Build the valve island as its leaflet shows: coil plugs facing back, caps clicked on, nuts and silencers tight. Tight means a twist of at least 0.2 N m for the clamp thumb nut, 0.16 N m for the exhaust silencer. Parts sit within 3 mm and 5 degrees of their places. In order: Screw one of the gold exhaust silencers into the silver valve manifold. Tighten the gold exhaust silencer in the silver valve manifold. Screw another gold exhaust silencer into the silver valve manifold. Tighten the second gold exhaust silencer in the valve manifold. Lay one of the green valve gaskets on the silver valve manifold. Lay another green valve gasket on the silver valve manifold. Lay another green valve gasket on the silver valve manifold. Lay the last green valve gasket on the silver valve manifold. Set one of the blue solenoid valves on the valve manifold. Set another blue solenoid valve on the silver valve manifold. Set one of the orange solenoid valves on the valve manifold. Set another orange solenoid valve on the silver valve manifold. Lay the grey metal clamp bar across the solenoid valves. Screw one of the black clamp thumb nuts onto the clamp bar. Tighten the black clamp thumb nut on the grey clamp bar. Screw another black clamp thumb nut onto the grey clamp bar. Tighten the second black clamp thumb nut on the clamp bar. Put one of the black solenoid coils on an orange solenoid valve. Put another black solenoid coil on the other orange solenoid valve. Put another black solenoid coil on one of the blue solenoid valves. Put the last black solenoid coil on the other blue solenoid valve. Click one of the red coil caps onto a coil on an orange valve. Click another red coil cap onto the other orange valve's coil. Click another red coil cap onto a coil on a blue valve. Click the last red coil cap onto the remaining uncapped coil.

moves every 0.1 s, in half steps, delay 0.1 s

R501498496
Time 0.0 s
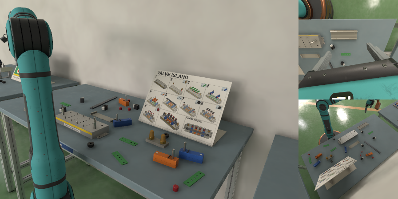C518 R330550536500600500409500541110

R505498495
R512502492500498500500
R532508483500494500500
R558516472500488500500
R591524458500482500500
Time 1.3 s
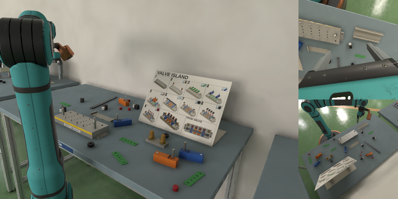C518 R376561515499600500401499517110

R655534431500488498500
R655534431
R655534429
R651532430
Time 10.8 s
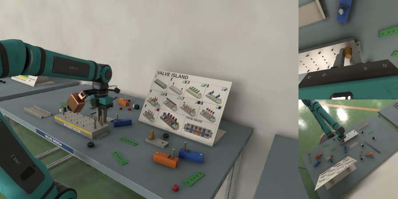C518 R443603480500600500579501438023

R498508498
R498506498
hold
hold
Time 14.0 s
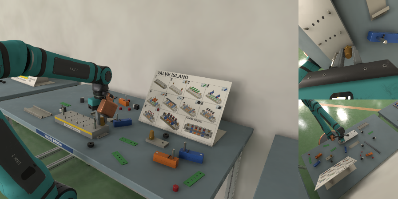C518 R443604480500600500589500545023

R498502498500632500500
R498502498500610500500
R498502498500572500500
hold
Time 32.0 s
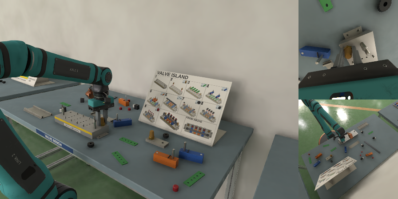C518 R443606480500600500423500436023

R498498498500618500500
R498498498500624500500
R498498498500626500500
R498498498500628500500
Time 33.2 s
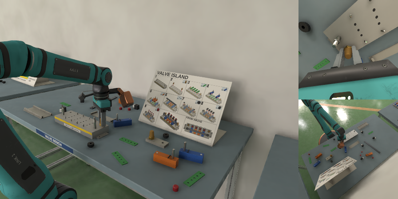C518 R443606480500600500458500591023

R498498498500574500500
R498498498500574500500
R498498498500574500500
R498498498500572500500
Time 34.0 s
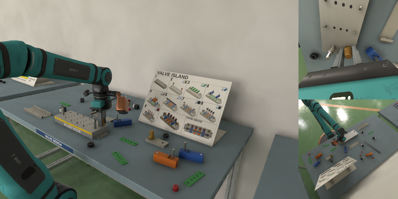C518 R443606480500600500516500599024

hold
hold
R500496498500496500510
R500494498
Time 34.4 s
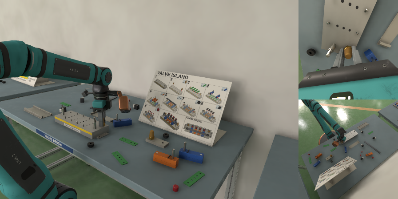C518 R443606480500600500509500600026

R500482500
R498468500
R500440498
R505418497
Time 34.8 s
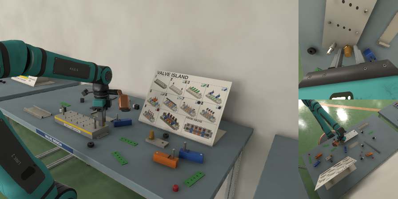C518 R443603480500600500507500600033

R522420492500496500500
R546438484500494500500
R580464474500486500500
R608482467500482500500
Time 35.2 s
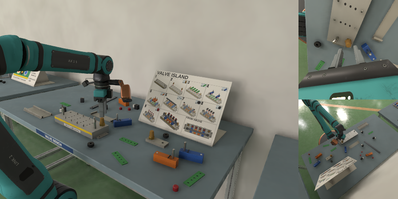C518 R447591478500600500505500600033

R632494459500476500500
R644498455500472500505
R653500451498466498500
R658500450498462498500
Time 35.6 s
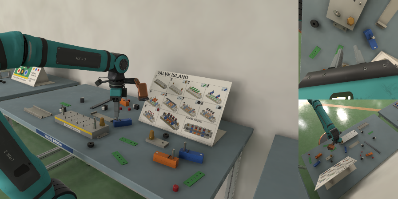C518 R467590472499600501492499600038

R654500449498460498500
R647500452500460498500
R621500459500464498500
R596502467498472498500
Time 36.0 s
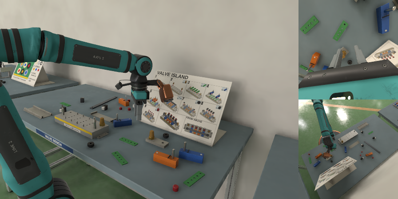C518 R491590465499600501471499596038

R561512477498482498500
R535526486498490498500
R513542494
R505552497
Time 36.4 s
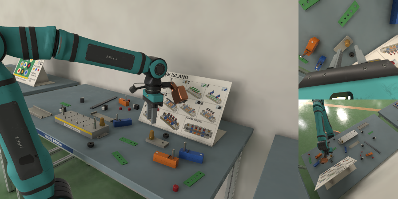C518 R501592461499600500461499592038

R500546498
R500532500
R498516500
hold
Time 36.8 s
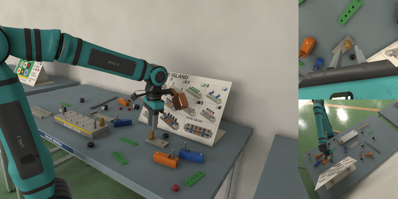C518 R502599461499600500460500592038

hold
hold
R498512498
R499526496
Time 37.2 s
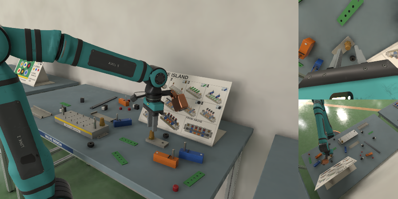C518 R502600461500600500460500592038

R497546495
R498556498
R496552497
R498536500500500498500
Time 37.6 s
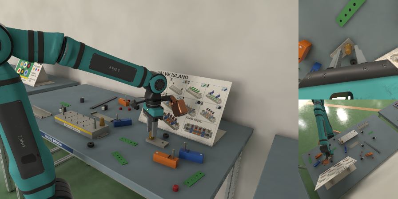C518 R502608461499600500460500592038

hold
hold
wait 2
R498498498500500500473
hold
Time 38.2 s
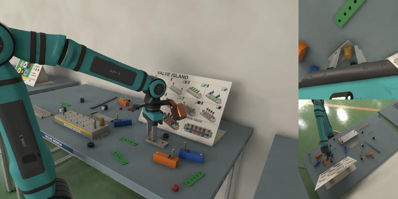C518 R501611461500600500460500592038

hold
hold
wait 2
R500486500
R498470500
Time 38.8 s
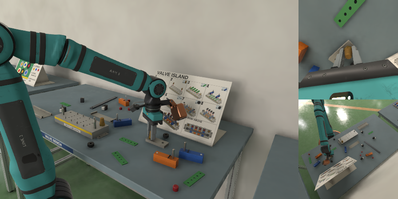C518 R501611461500600500461500592023

R496436501500496500500
R489408504500490500500
R472400511500470500500
R451412522500450500500
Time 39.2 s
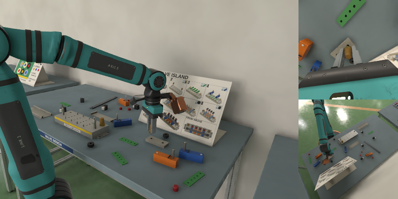C518 R500599461500600500456500590023

R424442535500424500500
R407466544500404500500
R395486550502390502500
R391494553502382502500
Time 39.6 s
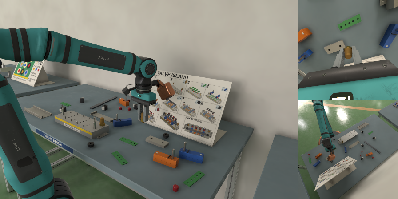C518 R487592468501600499420501559023

R388498555502378502500
R388500555502376502500
R386500554502376502500
R387500552502374502500
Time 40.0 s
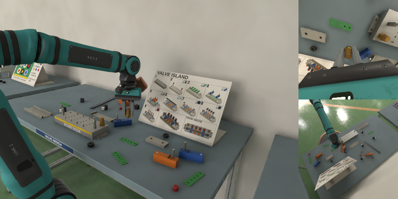C518 R470591477501600500400501495023

R386500554500374502500
R389500553500372502500
R388500555500372502500
R389500553502372502500
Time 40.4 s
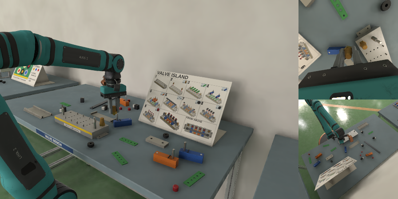C518 R452591486501600500427501432023

R386500554502372502500
R386500554500372502500
R386498554500374502500
R388498555500374502500
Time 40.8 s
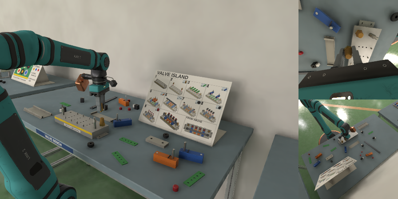C518 R435592495502600500489500401023

R388498555499374504500
R388500555500376502500
R386500554498376502500
R386500554500378502500
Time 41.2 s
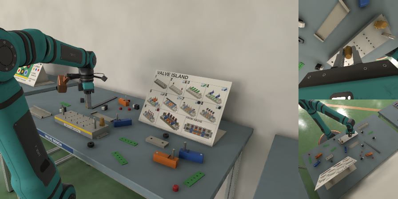C518 R417591504501600500555500416023

R388500555500380502500
R391500553500386502500
R402500547500398502500
R416500539500414502500
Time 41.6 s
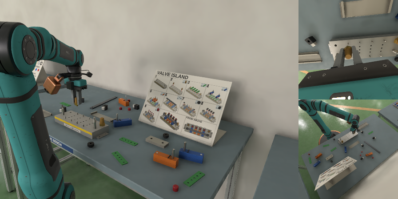C518 R400591513501600500594499465023

R440500528500438502500
R460502517500460500500
R478514508
R489528502500490500500
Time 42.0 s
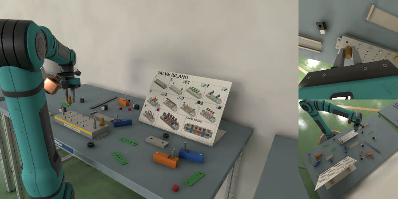C518 R392592517500600500600500493023

R498544500
R500550500
R500544498
R500528498
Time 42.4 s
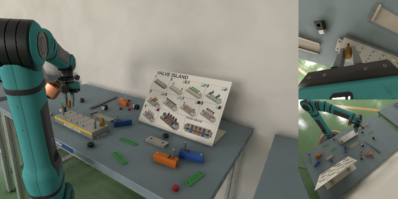C518 R392600517500600500600500495023

R500514498
R500504498
hold
hold
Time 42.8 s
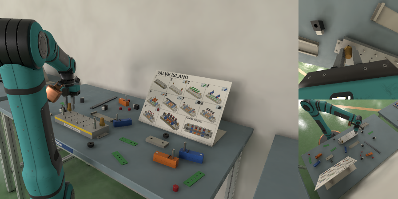C518 R392602517500600500600500495023

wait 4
R501498496
hold
hold
R502498500
R502498502
R502500502
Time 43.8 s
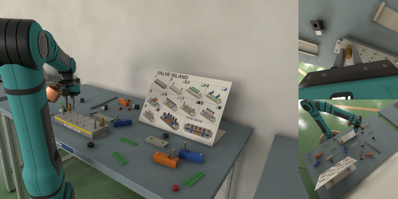C518 R392602517500600500600500495023

R502504502
R500508500
R500512498
R500512498
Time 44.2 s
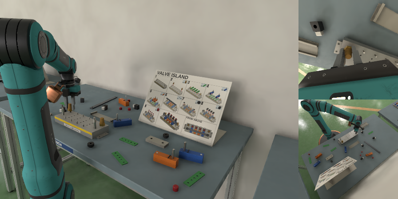C518 R392603517500600500600500495023

R500510498
R500506498
hold
hold
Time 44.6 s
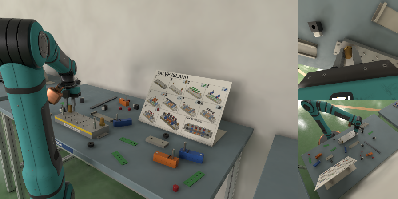C518 R392604517500600500600500495023

R500502498500522500500
R500502498502546500500
R500502498502586500500
R500502498500616500500
R500502498500638500500
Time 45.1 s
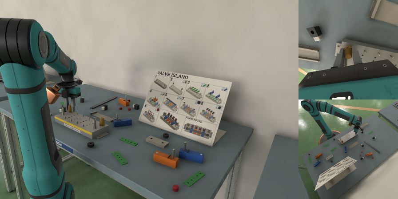C518 R392604517500600500595500467023

R500502498500646500500
R498502498502650500500
R498502498502650500500
R498502498502650500500
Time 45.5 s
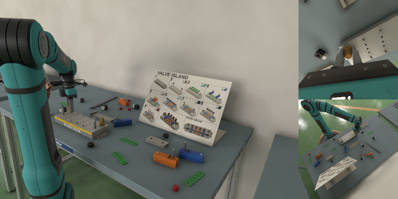C518 R392604517500600500542500409023

R498502498502650500500
R498502500502652500500
R498502500502652500500
R498502500502652500500
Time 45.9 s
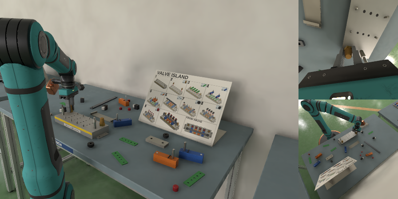C518 R392604517500600500462500408023

R498502500502652500500
R498502500502652500500
R500502500502652500500
R500502500500650500500
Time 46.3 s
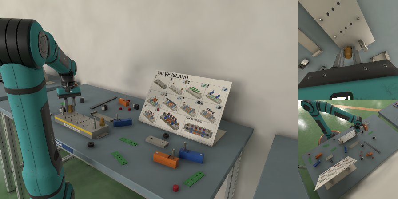C518 R392604517500600500406500467023

R500502500500650500500
R500502500500650500500
R500502500500652500500
R500502500500652500500
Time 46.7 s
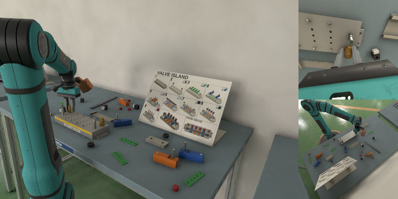C518 R392605517500600500412500547023

R500502500500652500500
R502502500500650500500
R502502500500650500500
R502502500500650500500
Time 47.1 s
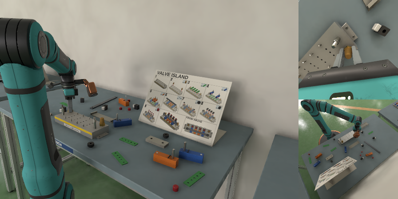C518 R392605517500600500476500597023

R502502500500652500500
R502502498500652500500
R502502498500648500500
R502502498500632500500
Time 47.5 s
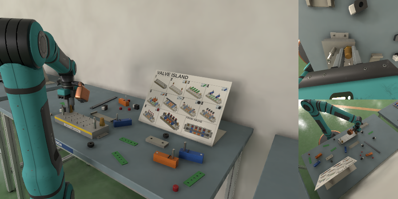C518 R392605517500600500556500583023

R502502498500610500500
R500502498500572500500
R500502498500540500500
hold
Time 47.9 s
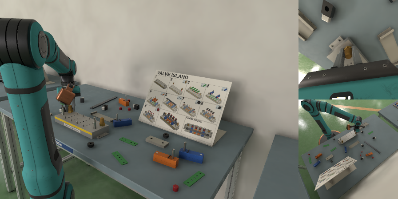C518 R392605517500600500592500539023

hold
hold
hold
R500498498
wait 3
R500500498500484500510
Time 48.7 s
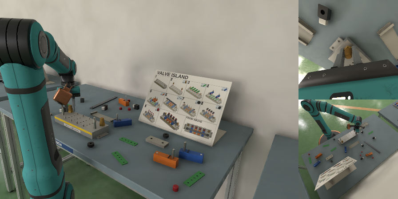C518 R392605517500600500593500535023

R500502498500464500500
R500502498500426500500
R500500498500394500500
R500498498500370500500
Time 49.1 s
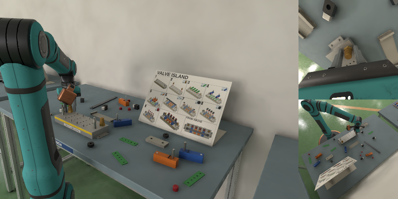C518 R392605517500600500577500563033

R500498498500360500500
R500498498500356498500
R500498498502356498500
R500498498502356500500
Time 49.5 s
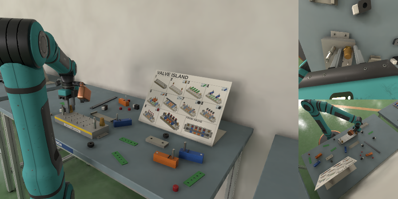C518 R392605517500600500510500600033

R500498498500356500500
R500498498500356500500
R498498498500356498500
R498498498502356500500
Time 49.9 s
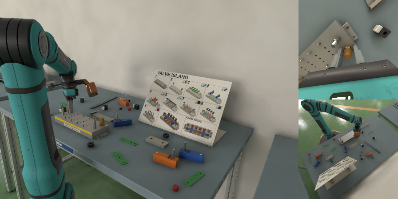C518 R392605517500600500435500576033

R500498498502356500500
R500498498502356500500
R500498498500356500500
R500498498500356500500
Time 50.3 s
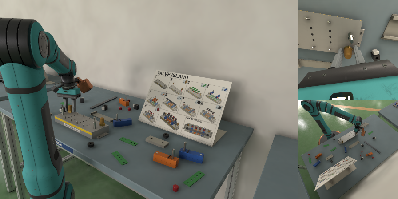C518 R392605517500600500400500506033

R500498498500356500500
R500498498500356500500
R500498498500356500500
R500498498500356500500
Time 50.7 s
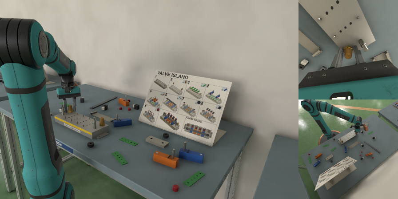C518 R392605517501600500426501432033

R500498498500356500500
R500498498500356502500
R500498498500356500500
R500498498500356500500
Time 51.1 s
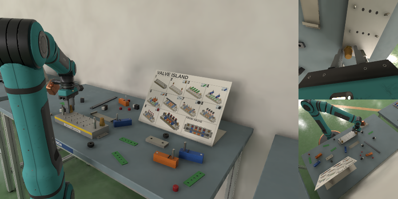C518 R392605517500600501497501400033

R500498498500358500500
R500498498498370500500
R500498498498390500500
R500498498498426500500
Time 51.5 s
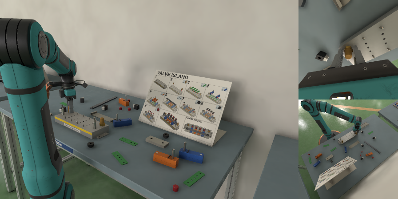C518 R392605517500600501566500425033

R500498498500464500478
R500498498500506500500
R500498498500540500500
R500498498500580500500
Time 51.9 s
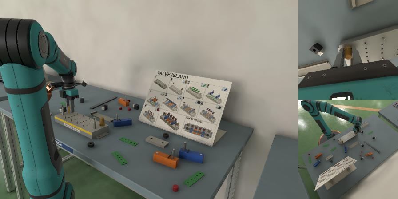C518 R392605517500600500572500431023

R500498498500612500500
R500498498500632500500
R500498498500640500500
R500498500500642500500
